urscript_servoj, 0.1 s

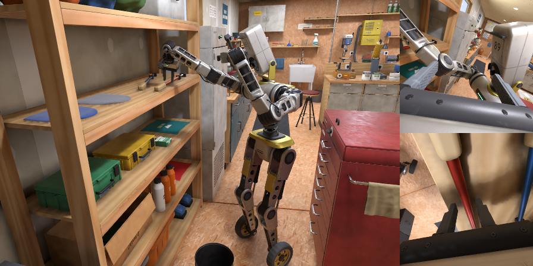R joints 110 -19 70 53 66 111 84, 502 -354 1298, -10 -40 -91, 76 -63 19, 38. L joints 83 25 -26 88 -36 83 -21, 334 60 1445, -48 -87 -7, -87 47 13, 110. Torso joints 473. Camera 1120 1172 1539, -45 -83 -34, -88 48 -2
servoj([1.9280, -0.3368, 1.2265, 0.9199, 1.1485, 1.9344, 1.4645]) # right
rq_move(167) # right
servoj([1.4554, 0.4428, -0.4518, 1.5317, -0.6295, 1.4567, -0.3610]) # left
rq_move(0) # left
set_torso([0.473])

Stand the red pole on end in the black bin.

servoj([1.8986, -0.3496, 1.2266, 0.9742, 1.1503, 1.9052, 1.4487]) # right
